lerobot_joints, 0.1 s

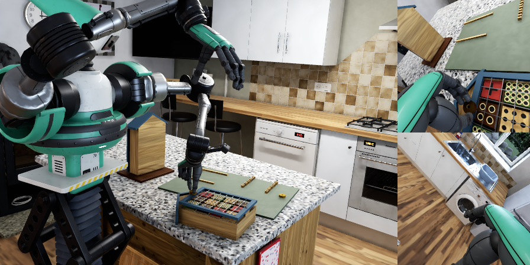R joints 121 22 -78 94 -96 100 -109, 431 5 525, 0 0 -100, 100 0 0, 96, tips 15 -12 123, 21 106 124, 4 106 125, -13 107 122, -28 104 102. L joints 97 67 -128 132 -99 100 18, 228 305 107, 1 0 -100, 65 -76 1, 19, tips 13 -29 124, 23 -62 125, 6 -65 125, -10 -40 66, -22 -39 59. Torso joints 405. Base. Camera 797 -815 608, -43 87 -23, 89 45 5
{"right_j1.pos": 120.7, "right_j2.pos": 22.0, "right_j3.pos": -77.7, "right_j4.pos": 94.1, "right_j5.pos": -95.6, "right_j6.pos": 100.2, "right_j7.pos": -109.1, "right_grip.pos": 100, "right_thumb_x.pos": 14.9, "right_thumb_y.pos": -12.0, "right_thumb_z.pos": 123.1, "right_index_x.pos": 21.1, "right_index_y.pos": 105.6, "right_index_z.pos": 124.2, "right_middle_x.pos": 3.9, "right_middle_y.pos": 106.3, "right_middle_z.pos": 125.3, "right_ring_x.pos": -12.6, "right_ring_y.pos": 106.7, "right_ring_z.pos": 121.6, "right_little_x.pos": -28.2, "right_little_y.pos": 104.4, "right_little_z.pos": 102.2, "left_j1.pos": 97.4, "left_j2.pos": 67.2, "left_j3.pos": -127.6, "left_j4.pos": 132.1, "left_j5.pos": -99.1, "left_j6.pos": 100.3, "left_j7.pos": 17.8, "left_grip.pos": 20, "left_thumb_x.pos": 13.5, "left_thumb_y.pos": -29.3, "left_thumb_z.pos": 124.2, "left_index_x.pos": 23.5, "left_index_y.pos": -61.9, "left_index_z.pos": 124.7, "left_middle_x.pos": 6.4, "left_middle_y.pos": -64.8, "left_middle_z.pos": 125.4, "left_ring_x.pos": -9.7, "left_ring_y.pos": -40.2, "left_ring_z.pos": 66.3, "left_little_x.pos": -21.7, "left_little_y.pos": -39.0, "left_little_z.pos": 59.1, "t1.pos": 404.6, "forward.pos": 0.0, "left.pos": 0.0, "turn_left.pos": 0.0}

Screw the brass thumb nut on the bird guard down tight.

{"right_j1.pos": 120.7, "right_j2.pos": 22.0, "right_j3.pos": -77.7, "right_j4.pos": 94.0, "right_j5.pos": -95.6, "right_j6.pos": 100.2, "right_j7.pos": -109.1, "right_grip.pos": 100, "right_thumb_x.pos": 14.9, "right_thumb_y.pos": -12.0, "right_thumb_z.pos": 123.1, "right_index_x.pos": 21.1, "right_index_y.pos": 105.6, "right_index_z.pos": 124.2, "right_middle_x.pos": 3.9, "right_middle_y.pos": 106.3, "right_middle_z.pos": 125.3, "right_ring_x.pos": -12.6, "right_ring_y.pos": 106.7, "right_ring_z.pos": 121.6, "right_little_x.pos": -28.2, "right_little_y.pos": 104.3, "right_little_z.pos": 102.2, "left_j1.pos": 96.3, "left_j2.pos": 69.5, "left_j3.pos": -124.5, "left_j4.pos": 127.9, "left_j5.pos": -90.5, "left_j6.pos": 98.8, "left_j7.pos": 26.9, "left_grip.pos": 47, "left_thumb_x.pos": 15.5, "left_thumb_y.pos": -23.2, "left_thumb_z.pos": 124.5, "left_index_x.pos": 22.5, "left_index_y.pos": -66.9, "left_index_z.pos": 123.7, "left_middle_x.pos": 7.4, "left_middle_y.pos": -101.8, "left_middle_z.pos": 127.4, "left_ring_x.pos": -9.7, "left_ring_y.pos": -40.2, "left_ring_z.pos": 65.8, "left_little_x.pos": -21.3, "left_little_y.pos": -39.0, "left_little_z.pos": 58.4, "t1.pos": 404.4, "forward.pos": 0.1, "left.pos": 0.1, "turn_left.pos": 0.0}
